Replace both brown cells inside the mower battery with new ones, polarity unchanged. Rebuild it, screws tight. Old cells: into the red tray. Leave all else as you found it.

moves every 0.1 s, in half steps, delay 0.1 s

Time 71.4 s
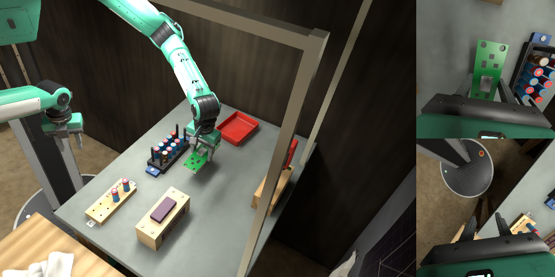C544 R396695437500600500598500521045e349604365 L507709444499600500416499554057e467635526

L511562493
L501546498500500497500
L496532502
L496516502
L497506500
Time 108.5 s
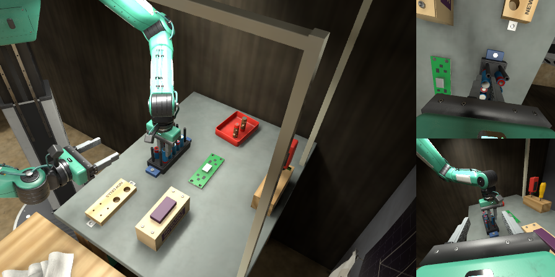C544 R435668414568512573573501432076e306643380 L472707446501600500416500555020e460634537

L497522500
L497516500
L497508500e504500495
hold
hold
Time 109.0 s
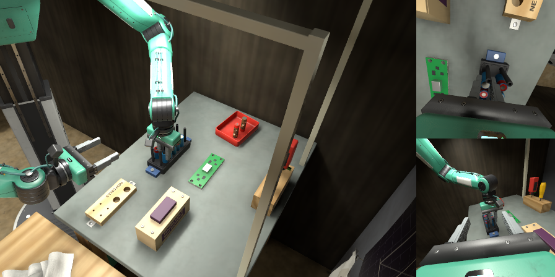C544 R435668415568512573573501432076e306643380 L472711446501600500416500555020e460635536

hold
R499498502500500500535 L497502500499500502510
L497502500499500502508
R497498500
hold
L496498502
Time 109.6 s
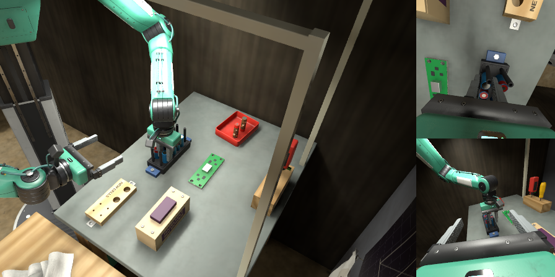C544 R436668414568512573573501432110e306643380 L472712446500600500416500555028e460635536

hold
L499490502
L499476502
L497456500
L499434502
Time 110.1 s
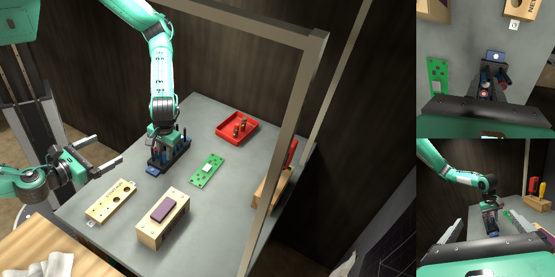C544 R435668414568512573573501432110e306643380 L472710446500600500416500555028e460634536

L499432502
L499448502
L497468500
L497486500
hold
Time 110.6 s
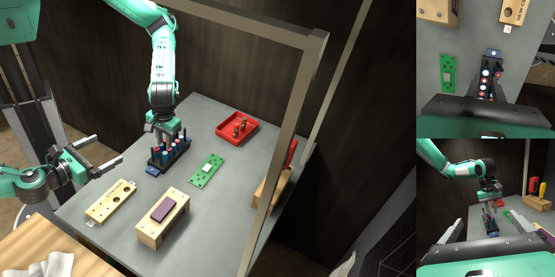C544 R435668414568512573573501432110e306643380 L472696446500600500416500555028e463630538

hold
L510498500500500500540
L528498497500500500540
L553498495501500498540e527488483
L576500492501500498528
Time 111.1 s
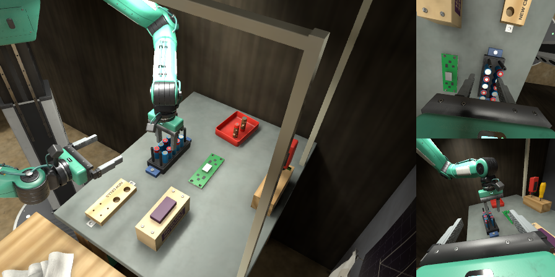C544 R435668414568512573573501432110e306643380 L475696446500600500416500555062e464630538

L589508490
L591520489
L587536491
L579548492500498500500
L566550492
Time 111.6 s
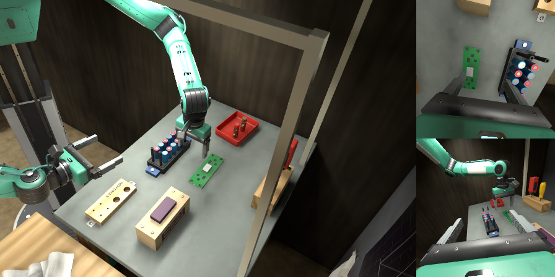C544 R435668414568512573573501432110e306643380 L499701443500600501416499555090e471629530

L553546495
L530540498
L508530499
L499514502
hold
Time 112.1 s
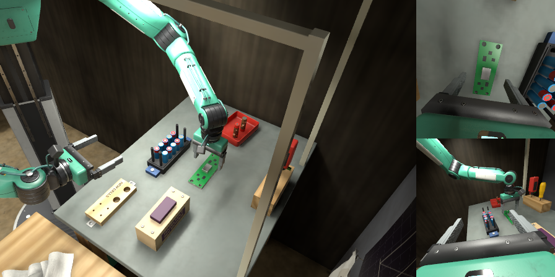C544 R435668414568512573573501432110e306643380 L511713442499600501416499554090e472633522

hold
L497498500
L497500500
L497510500498500499500
L497522500
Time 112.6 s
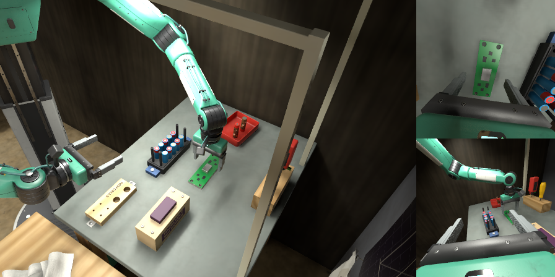C544 R435668414568512573573501432110e306643380 L511714442500600500416500554090e471633522

L496536502e495510488
L497544500
L497536500
L497524500
hold
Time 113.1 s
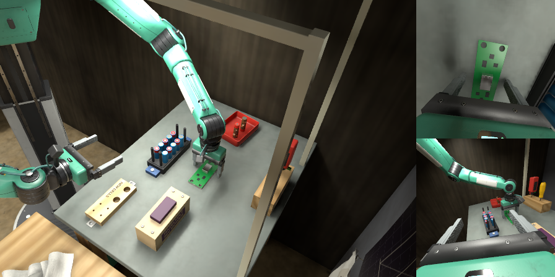C544 R435668414568512573573501432110e306643380 L511724442500600500416500554090e469636519

hold
L499500502
hold
L499500502500500500460
L499500502500500500460
L499500502500500500460
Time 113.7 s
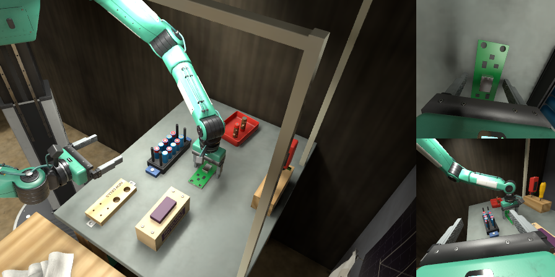C544 R435668414568512573573501432110e306643380 L511725442501600500416501554073e469637519

L495498503500500500460
L495498503500500500490
L496498502500500500490
L497496500500500500490
L497484500
L496466502
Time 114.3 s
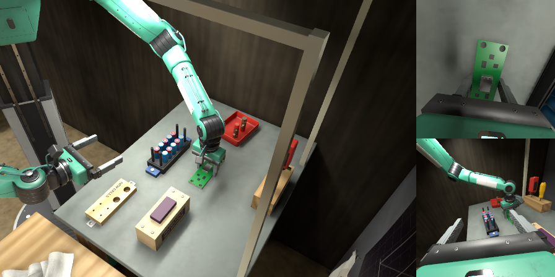C544 R435668414568512573573501432110e306643380 L511725442501600499416501554057e469637519

L489438507
L476416514
L458412523
L439418530e506462556
L426430537502500501500e499464558
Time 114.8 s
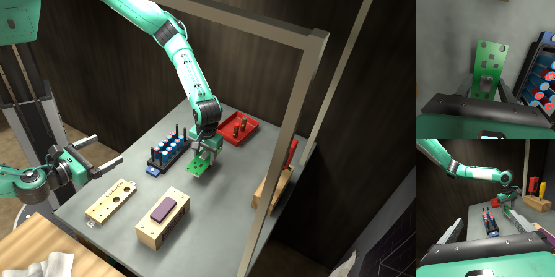C544 R435668414567512573573501432110e306643380 L506708444501600499416501554057e471630529

L417442541e489468558
L412458544e480476556
L412470544e474480554
L421482539e473486543
L436492531
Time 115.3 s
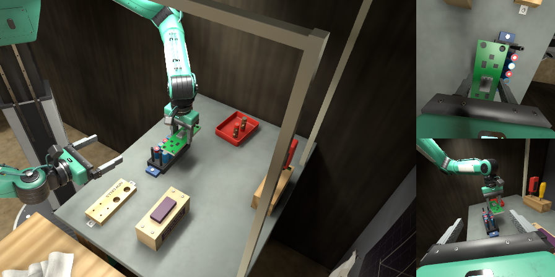C544 R435668414568512573573501432110e306643380 L484695455501600500416501554057e467622545

L461508520
L481520508
L493514502
hold
hold
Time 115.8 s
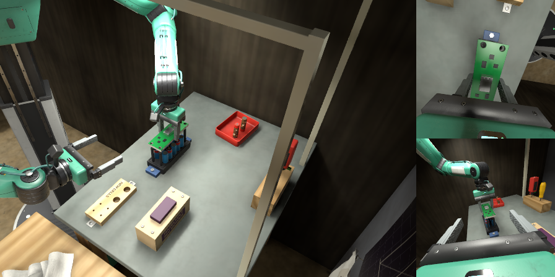C544 R435668414568512573573501432110e306643380 L475697459500600500416500554057e462622550

hold
L496508502
L496518502
L497520500
L498514499
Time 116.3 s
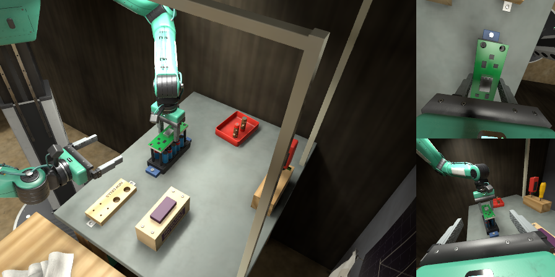C544 R435668414568512573573501432110e306643380 L475699460500600500416500554057e461623549

L497508500
hold
hold
hold
L497508500
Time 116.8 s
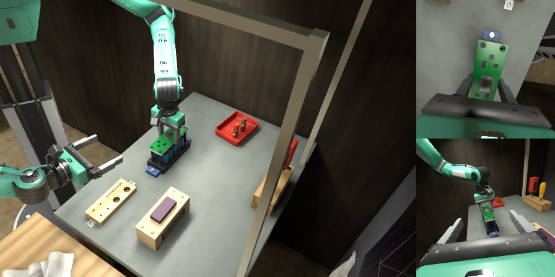C544 R435668414568512573573501432110e306643380 L475702460500600500416500554057e460624549

L497520500
L497520500
L499516502
hold
L496502502
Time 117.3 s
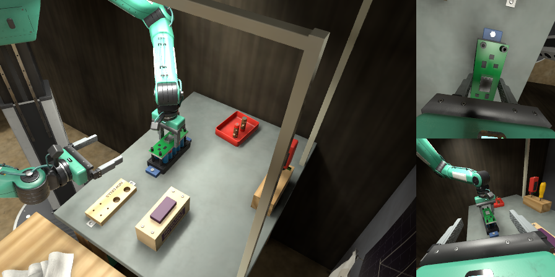C544 R435668414568512573573501432110e306643380 L475706459500600500416501554057e459626548

hold
hold
hold
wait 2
L496502502500500500540
L496502502502500501540
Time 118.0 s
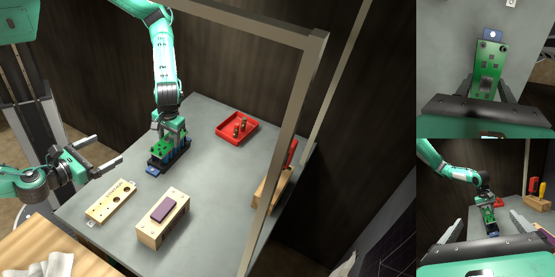C544 R435668414568512573573501432110e306643380 L475706459501600500416501554057e459626548

L499500502500500500540
L499498502500500500500
hold
hold
L497494500
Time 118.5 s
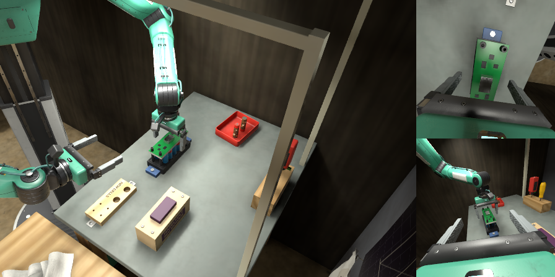C544 R435668414568512573573501432110e306643380 L475707460500600500416500554110e459626548

L497480500e512490502
L498464499
L499442489
L499430473
L497446441
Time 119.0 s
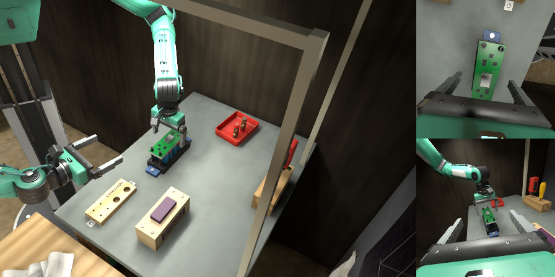C544 R435668415568512573573501432110e306643380 L475697458500600500416500554110e463623547

L499474409e527542419
L499492391e524554398
L499502388
L497504389
L496504391
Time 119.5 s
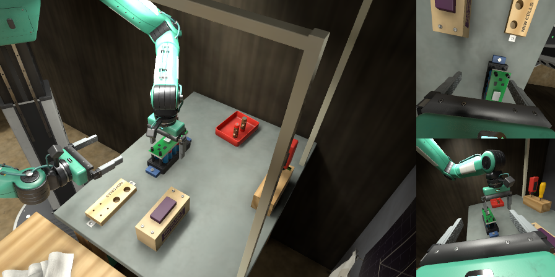C544 R436668414568512573573501432110e306643380 L475693435500600500416500554110e467634527

L497504389
L499506391498502499500
L499506391e496520388
L498504392e495512390
L499504403e491506400
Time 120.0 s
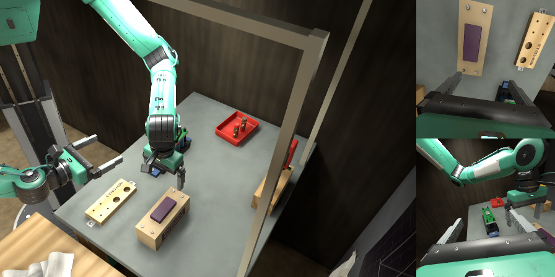C544 R435668414568512573573501432110e306643380 L476695404500600501416500555110e466644497

L496506422
L497514453
L498522480
L498516496
hold
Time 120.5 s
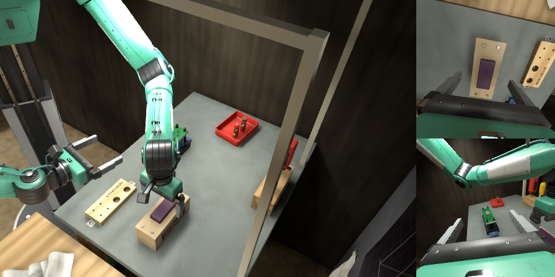C544 R435668414568512573573501432110e306643380 L476699386500600500416500555110e463645479

hold
hold
L497512500
L496528499
L496546499
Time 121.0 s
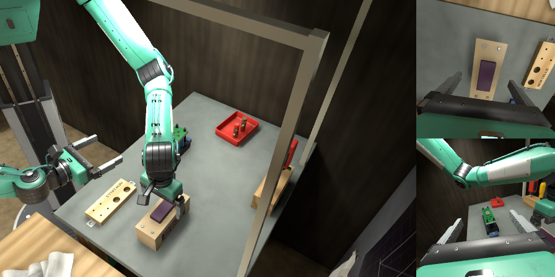C544 R435668414568512573573501432110e306643380 L476701386500600500416500555110e463646479

L497554500
L496546502
L497528500
L499512502
hold
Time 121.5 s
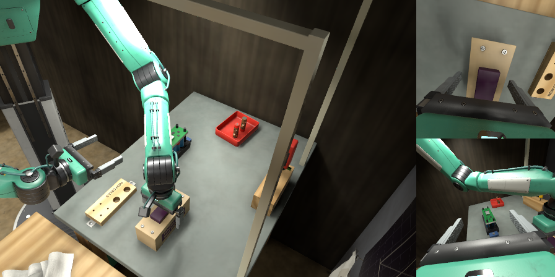C544 R435668414568512573573501432110e306643380 L475713386500600500416500555110e459648477

hold
hold
L497496500500498500460
L497496500500498500460
L497498500498500499460
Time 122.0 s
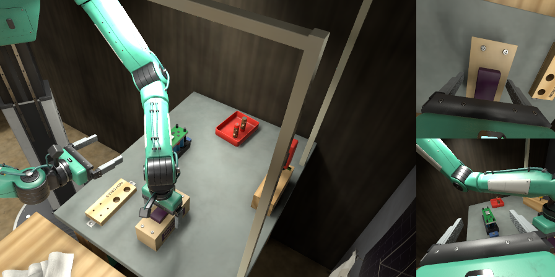C544 R435668414568512573573501432110e306643380 L475713386500600500416500554089e459648477

L497498500498500499460
L499498502500500500490
L499498502500500500490
L497492500500500500490
L497482500
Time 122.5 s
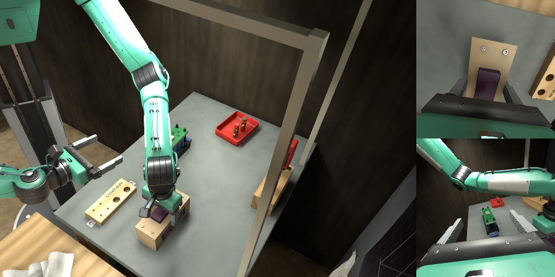C544 R435668414568512573573501432110e306643380 L475713386500600500416500554074e459648477

L498470509e514494509
L498462524
L499454546
L497444567
L497438580
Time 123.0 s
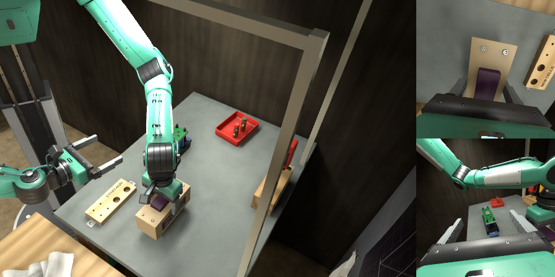C544 R435668414568512573573501432110e306643380 L476704393500600500416500554074e462647483

L496436584
L497438586e523474579
L497440586e525468580
L496446590
L496458597
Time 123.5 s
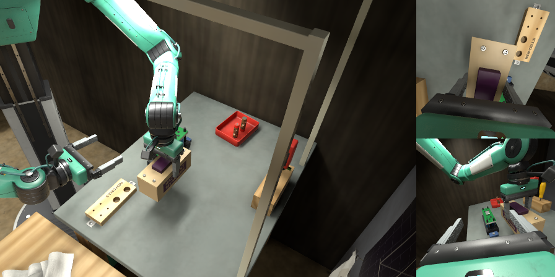C544 R435668414568512573573501432110e306643380 L475688415500600499416500554074e468641506

L496472603
L498482604
L496488606
L496490606e491440599
L497494596e487442588
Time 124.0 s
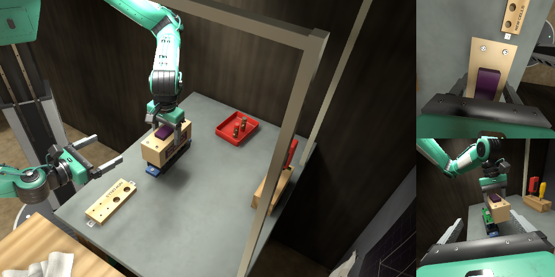C544 R435668415567512573573501432110e306643380 L475682443500600499416500554074e468629534

L498496578e483454571
L497504554e483472546
L497516529e488492521
L497518510e493502505
L499508502
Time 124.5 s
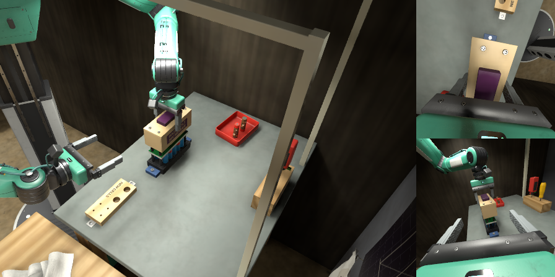C544 R435668414568512573573501432110e306643380 L475684459500600500416500554074e464619551

hold
L496498502
hold
hold
L497510500
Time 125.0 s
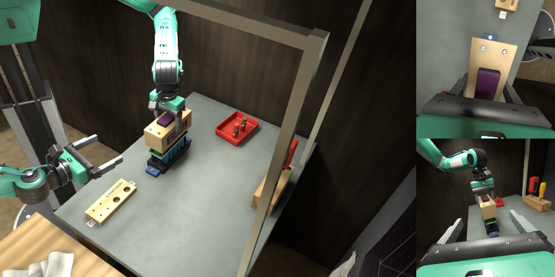C544 R435668415568512573573501432110e306643380 L475685459500600500416500554074e463619551

L496526499
L497542500498498499500
L497552500
L496552502
L496546502e495516488
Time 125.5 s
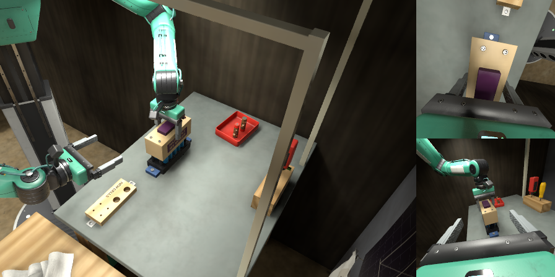C544 R435668414568512573573501432110e306643380 L474696459500600499416500554074e461623550

L497532500
L497520500
L496508502
L497500503
hold
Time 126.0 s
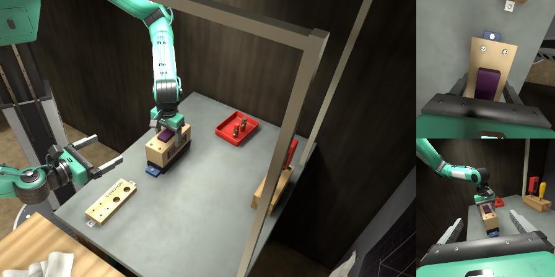C544 R435668414568512573573501432110e306643380 L474703459500600499416501554074e459626548

hold
L498498499503502500500
L498500499
L500502500
L499502502
